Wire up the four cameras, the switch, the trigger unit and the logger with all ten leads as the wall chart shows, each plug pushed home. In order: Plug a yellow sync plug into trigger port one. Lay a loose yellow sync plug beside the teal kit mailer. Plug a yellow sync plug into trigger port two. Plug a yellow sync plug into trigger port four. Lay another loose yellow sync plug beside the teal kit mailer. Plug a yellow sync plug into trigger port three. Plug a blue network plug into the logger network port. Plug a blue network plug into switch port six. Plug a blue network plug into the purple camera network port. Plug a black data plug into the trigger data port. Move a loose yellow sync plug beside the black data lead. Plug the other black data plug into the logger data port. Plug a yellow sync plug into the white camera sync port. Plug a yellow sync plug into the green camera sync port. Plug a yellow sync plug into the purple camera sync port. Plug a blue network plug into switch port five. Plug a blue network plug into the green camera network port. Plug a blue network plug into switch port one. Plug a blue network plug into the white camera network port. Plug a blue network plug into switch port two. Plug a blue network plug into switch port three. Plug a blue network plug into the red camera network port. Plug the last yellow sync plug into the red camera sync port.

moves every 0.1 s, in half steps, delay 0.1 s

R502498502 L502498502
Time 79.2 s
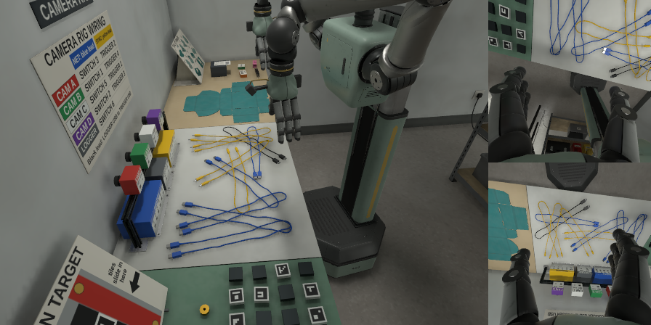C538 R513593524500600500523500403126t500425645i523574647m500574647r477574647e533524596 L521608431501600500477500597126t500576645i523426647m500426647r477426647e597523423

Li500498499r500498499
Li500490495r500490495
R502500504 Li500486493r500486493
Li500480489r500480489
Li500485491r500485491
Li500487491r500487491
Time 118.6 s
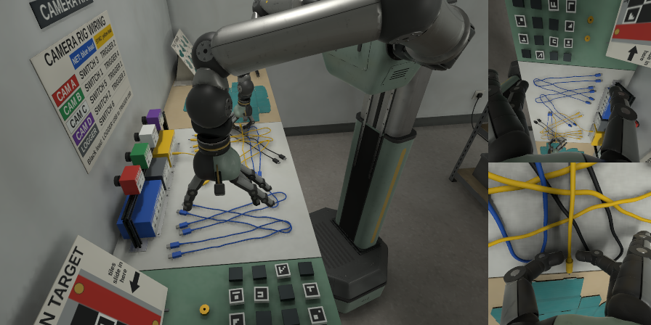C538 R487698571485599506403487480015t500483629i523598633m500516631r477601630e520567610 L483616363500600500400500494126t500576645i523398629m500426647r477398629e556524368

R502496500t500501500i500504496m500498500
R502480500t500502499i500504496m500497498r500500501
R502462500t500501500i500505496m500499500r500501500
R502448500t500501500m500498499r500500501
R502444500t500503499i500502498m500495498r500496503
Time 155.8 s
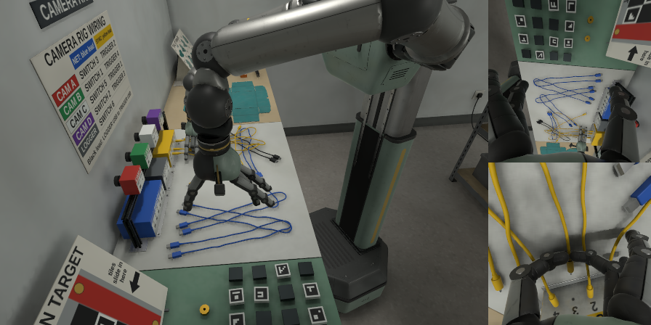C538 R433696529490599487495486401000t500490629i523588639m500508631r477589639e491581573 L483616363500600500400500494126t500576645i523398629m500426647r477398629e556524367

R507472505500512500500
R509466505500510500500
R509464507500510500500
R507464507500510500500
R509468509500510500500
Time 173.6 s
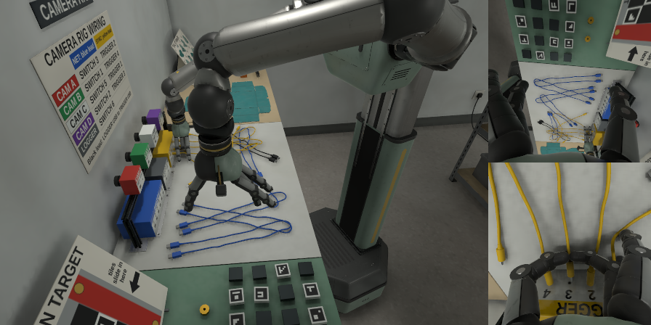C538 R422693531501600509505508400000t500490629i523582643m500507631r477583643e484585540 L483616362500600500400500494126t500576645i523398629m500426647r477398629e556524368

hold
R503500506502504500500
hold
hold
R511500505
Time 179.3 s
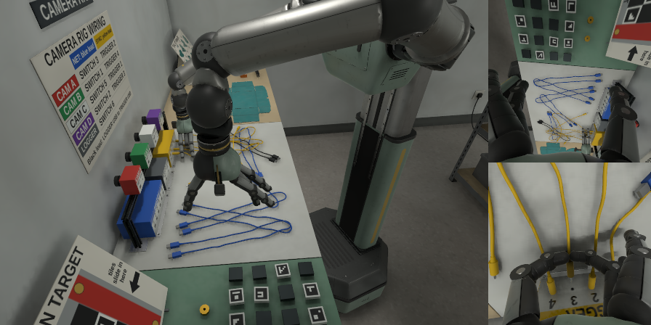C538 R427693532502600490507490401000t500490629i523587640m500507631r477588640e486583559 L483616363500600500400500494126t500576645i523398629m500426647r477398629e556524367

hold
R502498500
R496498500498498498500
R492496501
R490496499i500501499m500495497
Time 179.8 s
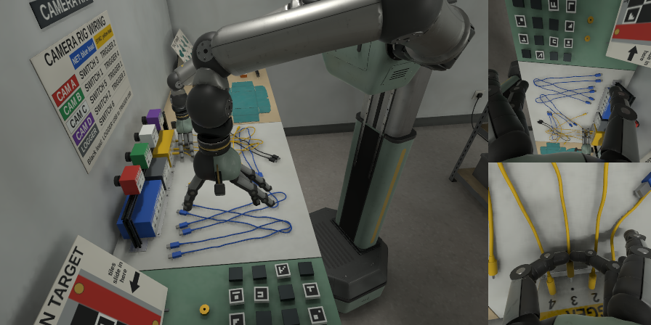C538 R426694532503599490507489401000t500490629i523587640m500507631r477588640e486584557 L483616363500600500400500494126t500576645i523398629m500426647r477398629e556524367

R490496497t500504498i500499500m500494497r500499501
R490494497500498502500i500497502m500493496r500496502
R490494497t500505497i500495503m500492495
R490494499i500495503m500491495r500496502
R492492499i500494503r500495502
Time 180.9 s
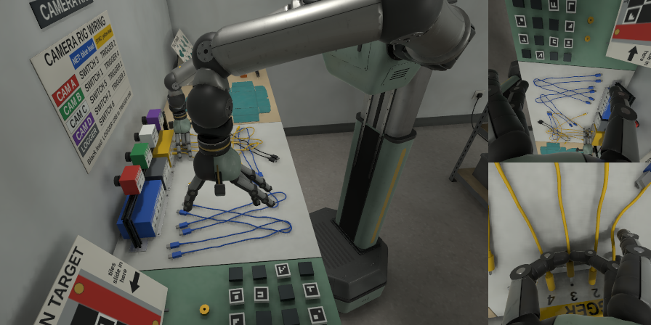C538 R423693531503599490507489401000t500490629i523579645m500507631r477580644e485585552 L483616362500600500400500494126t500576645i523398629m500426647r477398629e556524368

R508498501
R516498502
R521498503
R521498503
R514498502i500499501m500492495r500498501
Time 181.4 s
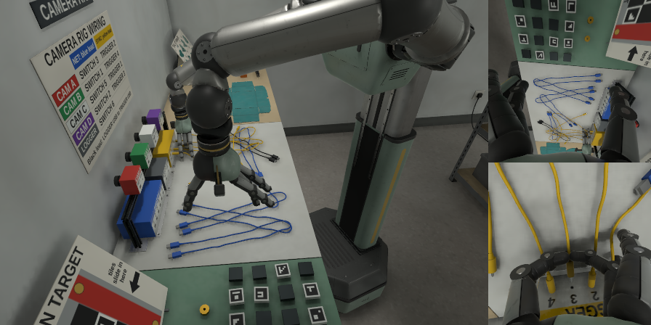C538 R426693532503599490507490401000t500490629i523579645m500507631r477579644e486584556 L483616362500600500400500494126t500576645i523398629m500426647r477398629e556524367

Rt500503498i500499500m500495497r500500501
Ri500504498r500504499
Ri500507497r500505497
Ri500507496r500505497
Ri500505497r500505497
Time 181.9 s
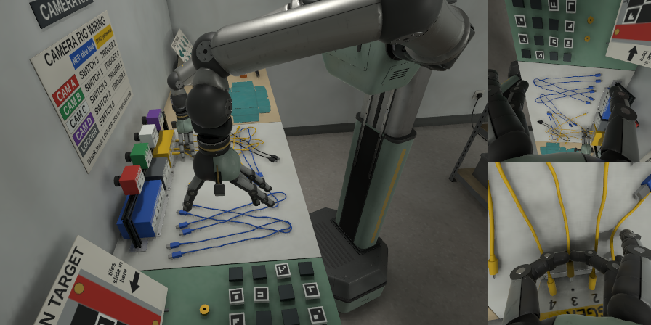C538 R427694532503599490507490401000t500490629i523584643m500507631r477583643e486584558 L483616362500600500400500494126t500576645i523398629m500426647r477398629e556524367

R504496500
hold
hold
hold
R502496500
R498496498
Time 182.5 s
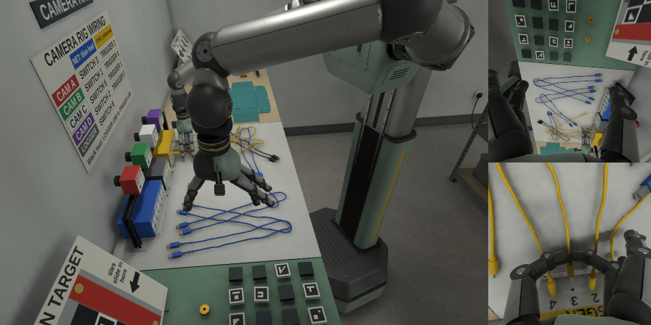C538 R427693532503599490507490401000t500490629i523587640m500507631r477587640e486584558 L483616363500600500400500494126t500576645i523398629m500426647r477398629e556524367

R494496499
R492494499500500502500
R494494497i500501499r500501499
R494494497i500501500m500494497r500499500
R492494497t500504497i500498501m500493496r500498501
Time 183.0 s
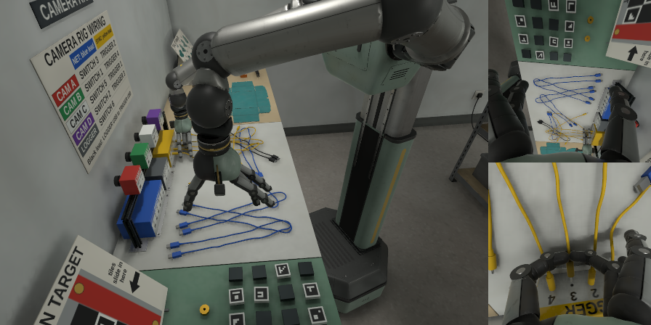C538 R424693532503599490507490401000t500490629i523587640m500507631r477587640e486584556 L483616363500600500400500494126t500576645i523398629m500426647r477398629e556524367

R492496499i500495503r500495503
R492496499t500505497i500494503m500492495
R494494501i500494503m500491495r500495503
R496490500i500495502r500495502
R498488500i500496502r500496502
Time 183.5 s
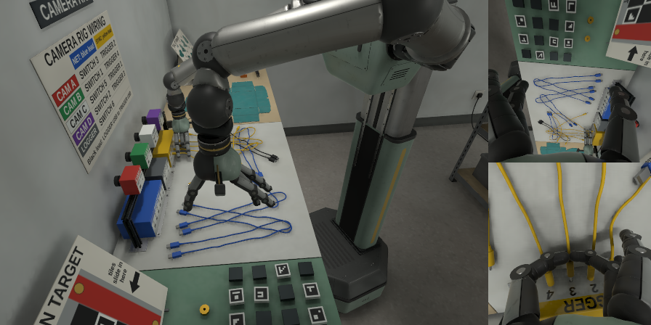C538 R422692531503599490507490401000t500490629i523581643m500507631r477582643e485584551 L483616362500600500400500494126t500576645i523398629m500426647r477398629e556524368

R498488500
R496488502
R494490501
R492492499
hold
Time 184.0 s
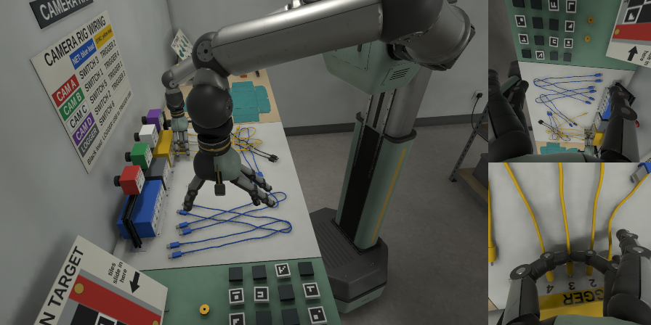C538 R421691531503599490507490401000t500490630i523578645m500507631r477579645e484583550 L483616363500600500400500494126t500576645i523398629m500426647r477398629e556524368

hold
hold
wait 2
R494496501
R488496501
R484496502
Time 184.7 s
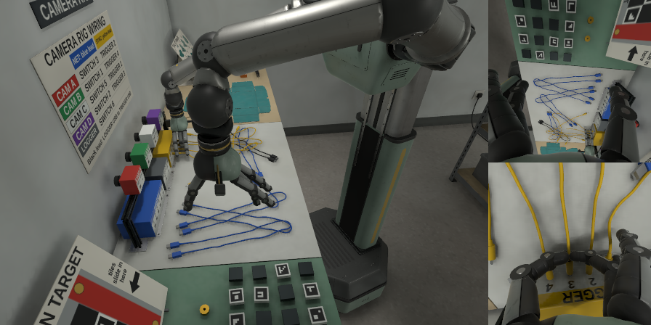C538 R420690531503599490507490401000t500490630i523578645m500507631r477579645e484584547 L483616363500600500400500494126t500576645i523398629m500426647r477398629e556524368

R482494502
R482494500
R480494500
R484496502
hold
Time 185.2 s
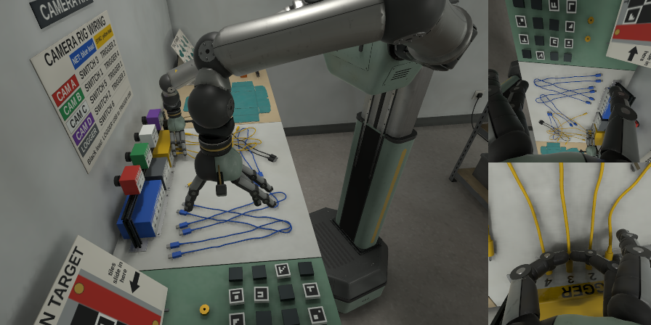C538 R418690531504599491506490401000t500490630i523578645m500508631r477579645e485587535 L484616362500600500400500494126t500576645i523398629m500426647r477398629e556524368

hold
hold
hold
R491496505
R493496507e497490521
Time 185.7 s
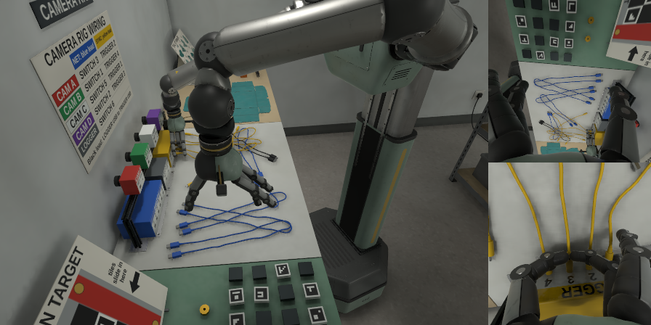C538 R418690531503600491506491401000t500490630i523578645m500508631r477579645e485587534 L484616362500600500400500494126t500576645i523398629m500426647r477398629e556524368

Re497488521
hold
hold
hold
hold
R497498504
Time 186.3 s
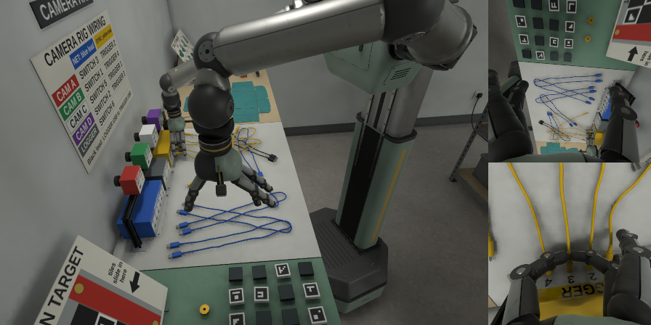C538 R418690531503600491506491401000t500490630i523578645m500508631r477579645e484585537 L483616362500600500400500494126t500576645i523398629m500426647r477398629e556524368

R498498502t500506496m500490494
R500498502t500503497i500506497m500494496r500505498
R502498502t500498498i500514492m500501498r500511494
Rt500494500i500518489m500506499r500514492
R504496503t500500499i500516489m500501500r500513491
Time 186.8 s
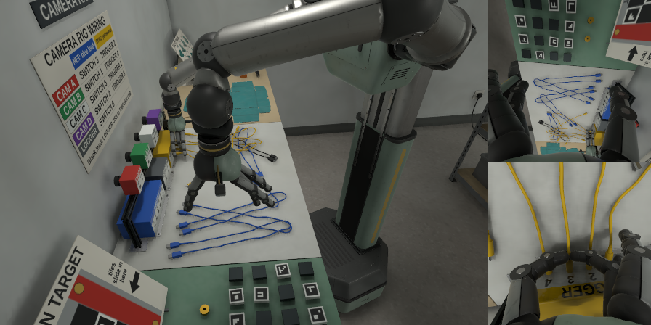C538 R418690531503600491507490401000t500490630i523581644m500508631r477581644e484584541 L483616362500600500400500494126t500576645i523398629m500426647r477398629e556524368

R511482505t500497500i500513491m500503501r500513491
R519466506t500495499m500503500r500510492
R539454505e509476592
R557448505t500499500m500501500r500503497
R563438504502502500500t500498500m500503500
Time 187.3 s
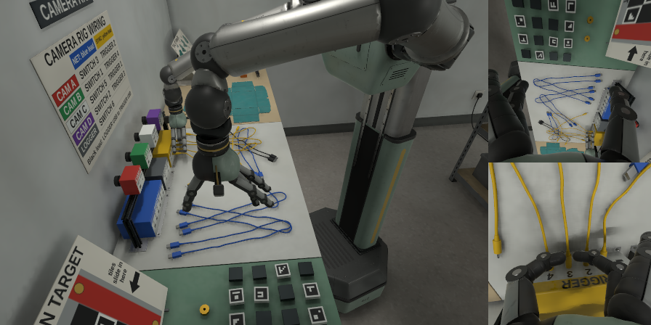C538 R421685531502599490507490401010t500485628i523602629m500513630r477601630e484579557 L482616362500600500400500494126t500576645i523398629m500426647r477398629e556523367

R562426498504508500500t500495500m500506500
R562418496504510500500t500494500m500507500
R560420499504510500500
R560418499506510499500e517456542
R560418499506510499500e512442533
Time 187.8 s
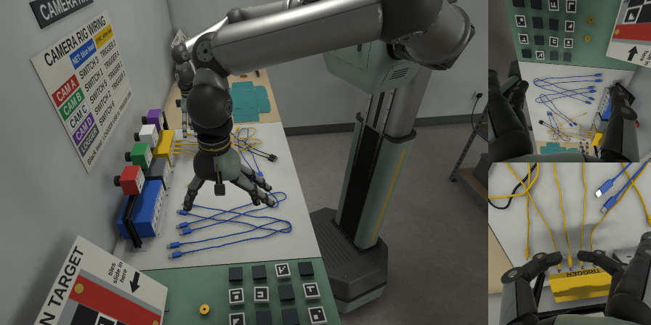C538 R438666532501600493501493400022t500480628i523603629m500519630r477602629e492571580 L483616362500600500400500494126t500576645i523398629m500426647r477398629e556524367

R561418501506512499500e509436527
R559420501506512499500e511438523 Le495510505
R554424499504510500500e510444517 Le494506503
R548432498504508498500e509446511
R538450499504506498500e504460503
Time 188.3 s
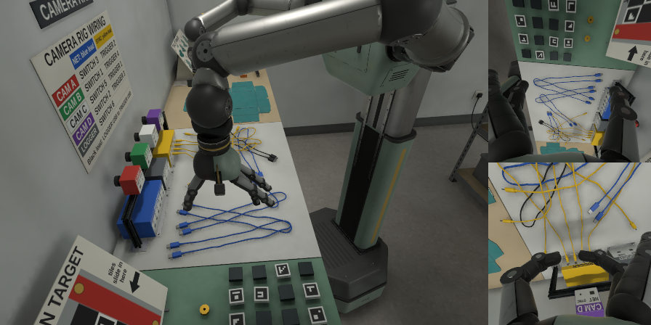C538 R453644532499600498491498400024t500479628i523603629m500520631r477602629e497555589 L483616363500600500400500494126t500576645i523398629m500426647r477398629e556524368

R528464501504504498500e502470502
R518478500e497480494
R508492499500502500500e497492494
hold
R502498500500500500500
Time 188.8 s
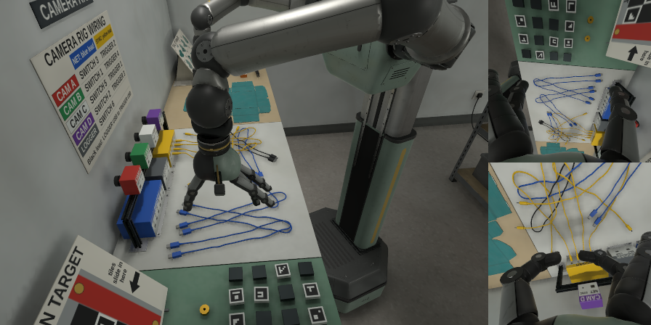C538 R459636532500600500487500401024t500479628i523603629m500520631r477602629e499547591 L483616363500600500400500494126t500576645i523398629m500426647r477398629e556524367

hold
hold
Rt500499501m500501501
Rt500491509m500508508
Rt500476516m500527516
Rt500459516m500540515
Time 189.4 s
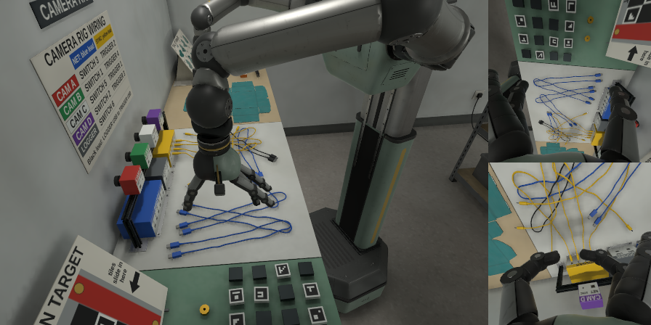C538 R459636532500600500487500401034t500474634i523603629m500525636r477602629e498547591 L483616363500600500400500494126t500576645i523398629m500426647r477398629e556524367

Rt500459509m500543507
hold
Rt500483498m500514498
Rt500491498
hold
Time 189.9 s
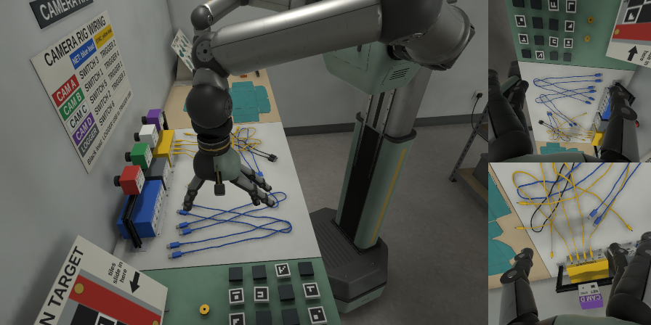C538 R459636532500600500487500401126t500428646i523603629m500573647r477602629e498547591 L483616363500600500400500494126t500576645i523398629m500426647r477398629e556524367

hold
B500500503
B500500515
B500501531
B500501547
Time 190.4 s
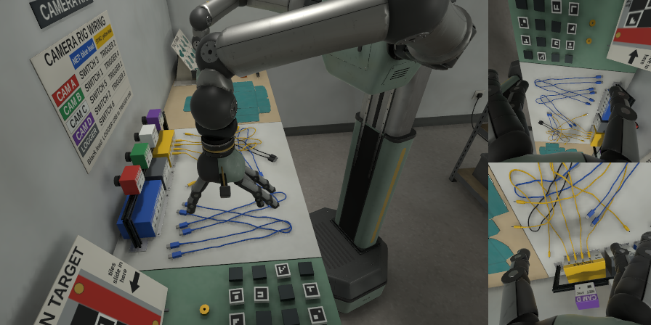C538 R458636528500600500490500401126t500425645i523603629m500574647r477602629e497547589 L487616359500600500400500491126t500576645i523398629m500426647r477398629e558524367

B500502558
B500502565
B499502566
B499501562
B500501552
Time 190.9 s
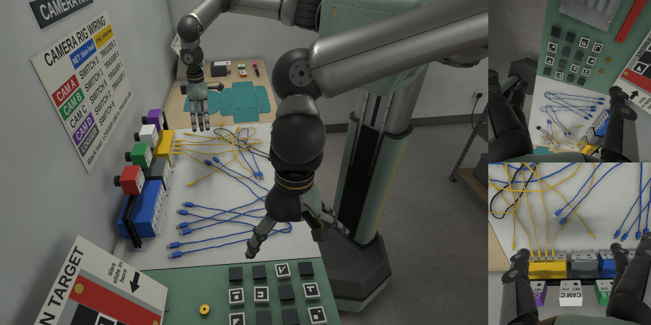C538 R453636496500600500510500401126t500425645i523603629m500574647r477602629e478547563 L516616337500600500404500471126t500576645i523398629m500426647r477398629e586524359

B500501538
B500501521
hold
hold
hold
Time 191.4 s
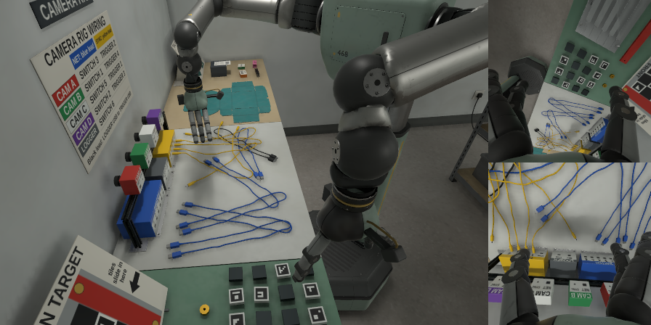C538 R454636477500600500522500402126t500425645i523603629m500574647r477602629e470547546 L535616327500600500408500460126t500576645i523398629m500426647r477398629e602524357

hold
hold
hold
R505516511500508500500t500504500m500497500e500502504
R507538525500518500500t500507500m500493500e503504512
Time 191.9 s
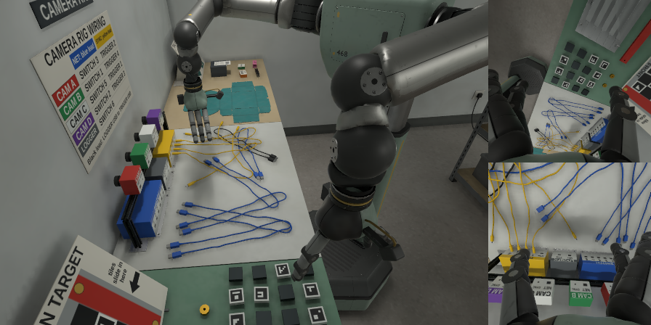C538 R454637478500600500521500402126t500425645i523603629m500574647r477602629e470547547 L535616327500600500408500460126t500576645i523398629m500426647r477398629e602524357

R509558541500528500500t500509500m500490500e507514521
R512570547500532500500t500510500m500490500
R514576551500534500500t500509500m500490500
R514576549500534500500t500508500m500490500
R512574549500534500500t500506499m500489499
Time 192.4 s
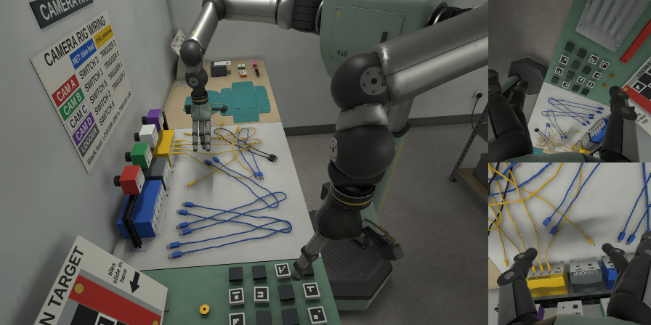C538 R456654489500600500494500400103t500438646i523603629m500559647r477602629e473552553 L535616327500600500408500460126t500576645i523398629m500426647r477398629e602524357

R512576549500536500500t500506499m500489499
R512574547498534502500t500507500m500489500
R514572547498532502500t500508500m500489501
R512566545500530500500t500508500m500489501
R511556539500528500500t500509500m500489500
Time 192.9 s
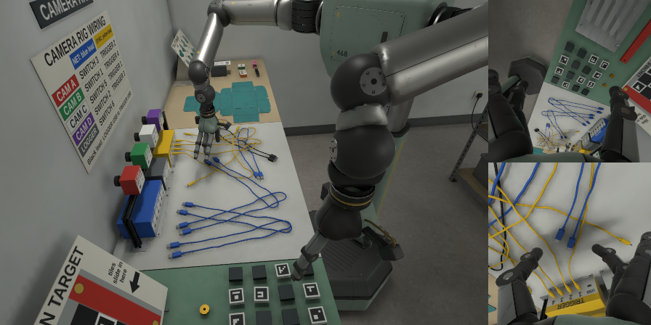C538 R459675502500600500462500407077t500447645i523603629m500542647r477602629e476560560 L535616327500600500408500460126t500576645i523398629m500426647r477398629e602524357

R510542529500520500500t500509500m500488500
R506528519500514500500t500509500m500488500
R505514509t500509500m500488500
Rt500509500m500494500
Rt500510500m500494500
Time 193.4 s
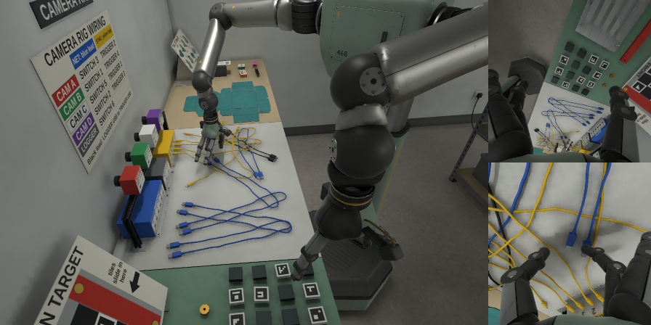C538 R460684508500600500450501414048t500459645i523603629m500525647r477602629e477563562 L534616327500600500408500460126t500576645i523398629m500426647r477398629e602524357

Rt500511500
Rt500512500
Rt500512500
Rt500503499i500499501m500494498r500499501
Rt500502500i500500499m500499500r500501500
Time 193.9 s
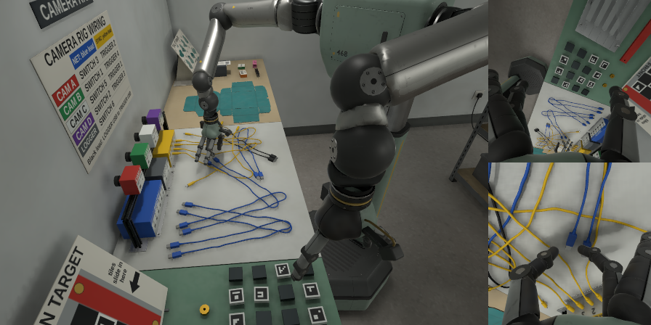C538 R460684508500600500450501414028t500475645i523603629m500520647r477602629e477563562 L534616327500600500408500460126t500576645i523398629m500426647r477398629e602524357

Rt500503500i500500499
Rt500504500i500501499
hold
Rm500501500
hold
R502498500
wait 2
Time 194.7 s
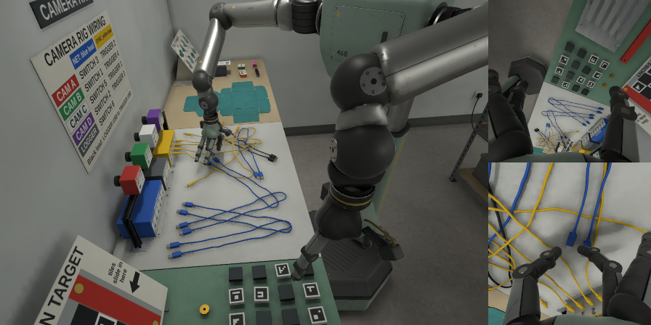C538 R460684508500600500450501413024t500478645i523603629m500520647r477603629e477563562 L534616327500600500408500460126t500576645i523398629m500426647r477398629e602524357

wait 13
R500498500
hold
hold
hold
R507516493498506502500
R511532489498512502500
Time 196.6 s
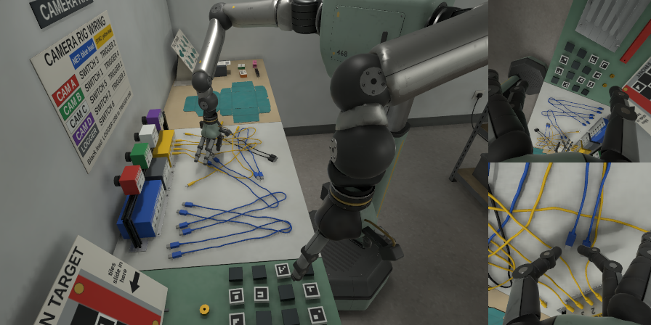C538 R460685508500600500449500414024t500478645i523603629m500520647r477603629e477563561 L534616327500600500408500460126t500576645i523398629m500426647r477398629e602524357

R509536489
R505528493500504500500
R504524498
R504520500
R504510500
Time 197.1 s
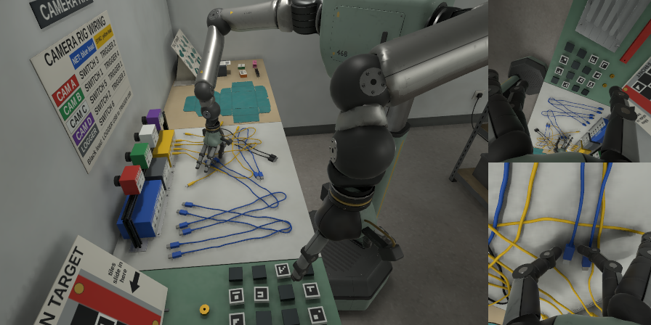C538 R461693506500600500445500417024t500478645i523603629m500520647r477603629e475567557 L534616327500600500408500460126t500576645i523398629m500426647r477398629e602524357

hold
hold
hold
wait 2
R502498502t500502500m500498500
Rt500505500m500495500
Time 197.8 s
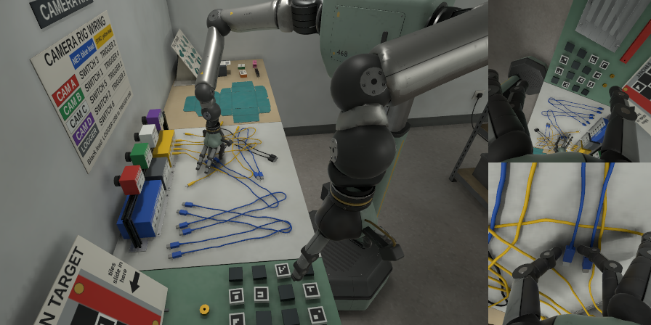C538 R461694506500600500445500417024t500478645i523603629m500520647r477603629e475567556 L535616327500600500408500460126t500576645i523398629m500426647r477398629e602524357

Rm500495500
R502498500t500505500m500494500
Rt500505500m500494500
Rt500501500m500498499
Rt500506498i500497503m500490496r500497502
